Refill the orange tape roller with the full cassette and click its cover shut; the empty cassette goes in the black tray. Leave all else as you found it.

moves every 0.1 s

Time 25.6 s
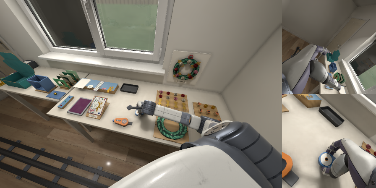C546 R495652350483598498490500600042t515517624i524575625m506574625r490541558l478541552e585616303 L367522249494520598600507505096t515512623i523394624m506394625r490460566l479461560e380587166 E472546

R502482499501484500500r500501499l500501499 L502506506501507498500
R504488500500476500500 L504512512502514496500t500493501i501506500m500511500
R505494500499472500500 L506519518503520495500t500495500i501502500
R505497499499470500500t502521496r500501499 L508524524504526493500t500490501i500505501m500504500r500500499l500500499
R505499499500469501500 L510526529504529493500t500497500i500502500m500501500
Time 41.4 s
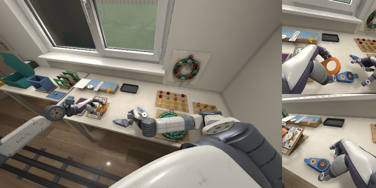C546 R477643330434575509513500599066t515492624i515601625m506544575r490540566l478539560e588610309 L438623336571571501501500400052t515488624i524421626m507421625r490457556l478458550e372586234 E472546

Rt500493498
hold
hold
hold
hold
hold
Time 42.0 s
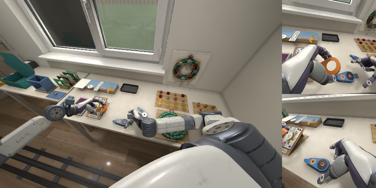C546 R477643330434575509513500599070t515488623i515601625m506544575r490540566l478539560e588610309 L438623336571571501501500400052t515488624i524421626m507421625r490457556l478458550e372586234 E472546

hold
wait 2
R495507500t500508502i500496501
R490515501t500518501i500489500e490508500
R486519501t500516501e487510499
R485519502501500500500t500512500i500494499e486511498
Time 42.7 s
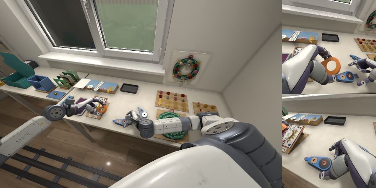C546 R473648331434575509513500599049t515503624i515591626m506544575r490540566l478539560e584613309 L438623336571571501501500400052t515488624i524421626m507421625r490457556l478458550e372586234 E472546

R487517501i500498499
R490513501i500499500
R494507501t500507500i500494500m500500499r500500499l501501499
Rt500501500i500497500r500500501l501500500
Rt500507500i500492500r500500499l500500499
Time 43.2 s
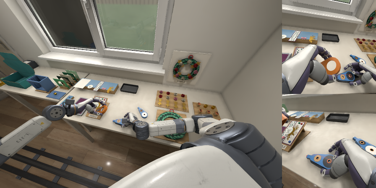C546 R469654331434574509513499599039t515511624i515585625m506544574r490540566l479539559e580616308 L438623336571571501501500400052t515488624i524421626m507421625r490457556l478458550e372586234 E472546

Rt500503500i500495500r500500501l500500501
Ri500495500
Rt500503500i500495500
Ri500495500
Rt500503500i500495500
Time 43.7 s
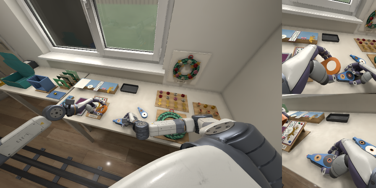C546 R469654331434574509513499599030t515515624i515577625m506544574r490540566l479539560e580616308 L438623336571571501501500400052t515488624i524421626m507421625r490457556l478458550e372586234 E472546

Rt500504500i500495500l500500499
Rt500504500i500495500
Ri500497499r500500499
Rt501511498i501489498m500500498r500500498l501500498
Rt501518496i502482496m500500497r500500497l501500497
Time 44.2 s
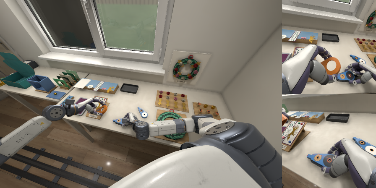C546 R469654331434574509513499599026t515518624i516574625m506544573r490540565l479539558e580616308 L438623336571571501501500400052t515488624i524421626m507421625r490457556l478458550e372586234 E472546

Rt501520496i502481496m500500497r500500497
Rt501521496i502479495m500500497r500500497l501500497
Rt501520496m500500497r500500497
Rm500500497r500500497l501501498
Rm500500497r500500497l500500498
hold
Rm501500497r500501497l500500498
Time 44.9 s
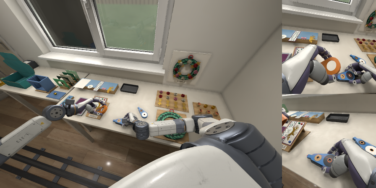C546 R469654331434574509513499599025t515518624i516573625m506544566r490540559l479539553e580616308 L438623336571571501501500400052t515488624i524421626m507421625r490457556l478458550e372586234 E472546

hold
R500496500m500500497l500501499
R500489500
R500481507m500501499r499501499l500501499
R501476517500500499500
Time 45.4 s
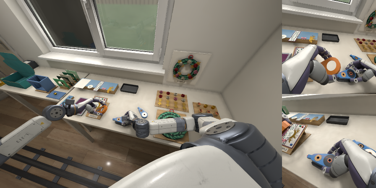C546 R469648333434575509513500599026t515518624i515573625m506545563r490541557l478541551e580615309 L438623336571571501501500400052t515488624i524421626m507421625r490457556l478458550e372586235 E472546

R502475531499501498500e500483520
R503477545499502497500r500502499l500501500e499479524
R504483556500502497500e499478524
R504491563500502496500e497480521
R505497565499502496500e494483518
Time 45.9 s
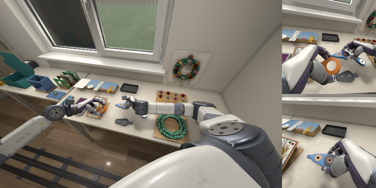C546 R471640360439578510516500599026t515518624i515573625m507545563r490543556l478542551e579605320 L438623336571571501501500400052t515488624i524421626m507421625r490457556l478458550e372586234 E472546

R505498566499502496500e491485517
R505500565500502496500e488487516 Lt501483498i500508499m499508498
R505499566500503496500e484487516
R504500565499503496500e480488516
R504501565499502496500e476489516
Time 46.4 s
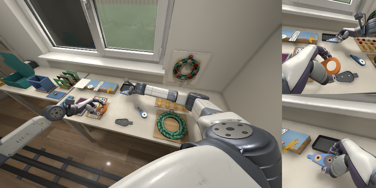C546 R473640394445583511520501598026t515518624i515573625m507545563r490543556l478542551e572598328 L437623336571571501501500400052t516488624i524421626m506421625r490457556l478458550e372586235 E472546

R504503562500502496500e473491515
R504505556500502496500e471491514
R503506544500502497500
R502505531500502498500
R501504517
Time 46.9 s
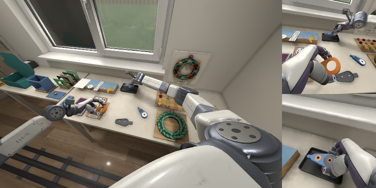C546 R475642418449585511523501597026t515518624i515573625m507545563r490543556l478542551e559594335 L438623336571571501501500400052t516488624i524421626m506421625r490457556l478458550e372586234 E472546

R501502507
R500501501501500499500
hold
hold
R500508499
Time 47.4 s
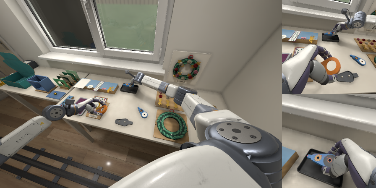C546 R475642419450586512523499597026t515518624i515573625m507545563r490543556l478542551e557594335 L438623336571571501501500400052t516488624i524421626m506421625r490457556l478458550e372586234 E472546

R501516498499500500500
R501519499
R500517500
R499516500
R500514499t501516497i501485497
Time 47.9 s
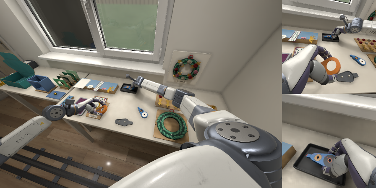C546 R475652419450586511523500597026t515518624i515573625m507545563r490543556l478542551e555597334 L438623336571571501501500400052t516488624i524421626m506421625r490457556l478458550e372586234 E472546

R501508500t500505499i500495499
R500503500t500499500i500501500
Rt500497500i501503500
Rt500496500i500504500
hold
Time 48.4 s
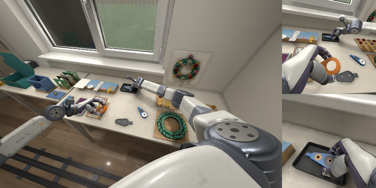C546 R476653419450586512523500597032t515514624i515577625m507545563r490543556l478542551e555598333 L438623336571571501501500400052t516488624i524421626m506421625r490457556l478458550e372586234 E472546

Ri500502500m500500501r500500501l500500501
hold
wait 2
R500491500m500499501r500499500
R501481498t500495500i500506500m500499505r500500503l501498503
R506476487500503501500i500507500m500500506r500498506l500499503e521493500
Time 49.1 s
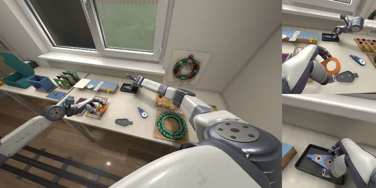C546 R476648418450586512523500597037t515511624i515582625m507544567r490542559l478540554e556597334 L438623336571571501501500400052t516488624i524421626m506421625r490457556l478458550e372586234 E472546

R513478472501507502500m500500506r500499504l501498505e532498495
R519484456501511503500m500499505r500500503l501499504e539506487
R522490447501514503500r500500502l501499503e539510482
R524496442502515503500m500500502r500500502e536511480
R525499441502515504500r500500502l500500502e532510479
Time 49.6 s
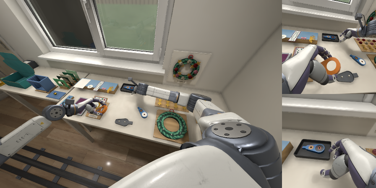C546 R486641394450583526544499590041t515508624i515585625m507543573r490541564l479539558e574599327 L438623336571571501501500400052t516488624i524421626m506421625r490457556l478458550e372586234 E472546

R525501441502515504500r500500502l500500501e527510478
R524501441502515504500m500500501r500499501e522511479
R524502441502515503500r500499501e517512480
R524502441501515503500e514513480
R524503441501515503500e511514478
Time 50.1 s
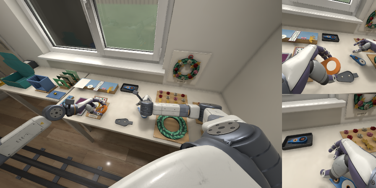C546 R499641364454578542567500575041t515508624i515585625m507543574r490540566l479539559e586605316 L438623336571571501501500400052t516488624i524421626m506421625r490457556l478458550e372586234 E472546

R524505442502515503500e507516478
R521506447502514503500e504521472
R518507454502512502500e502528464
R513507466502509501500e501526464
R508505478501506501500e500519471
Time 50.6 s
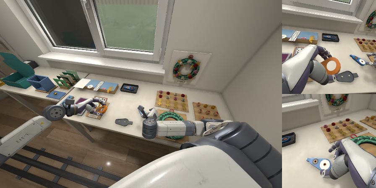C546 R509644341461575554580500559041t515508624i515585625m507543574r490540566l479539559e589616301 L438623336571571501501500400052t516488624i524421626m506421625r490457556l478458550e372586235 E472546

R504502490e499510484
R502501497500501500500e500504494
R500501500e499501499
hold
hold
R498507505e497505494
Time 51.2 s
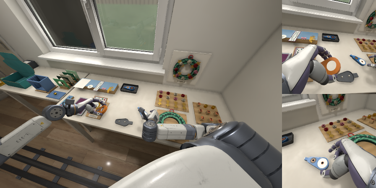C546 R509644340461574554581500558041t515508624i515585625m507543574r490540566l479539559e588618297 L438623336571571501501500400052t516488624i524421626m506421625r490457556l478458550e372586235 E472546

R495515510500501500500e494510488
R492519513e491513485
R492519513e489512486
R493517511e491509492
R494513509
